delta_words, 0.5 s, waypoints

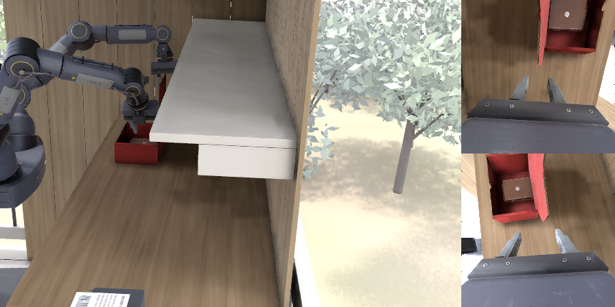R -240 669 1810, 14 85 51, 99 -10 -11, 71. L -214 661 2216, 12 96 -24, -99 12 1, 40. Base. Camera 836, 2 38 93, 100 -5 0

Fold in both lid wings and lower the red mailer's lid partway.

R right 20 up 2 away 1 ccw 5 tipright 2 close 10 L right 0 tipaway 0 B500500500
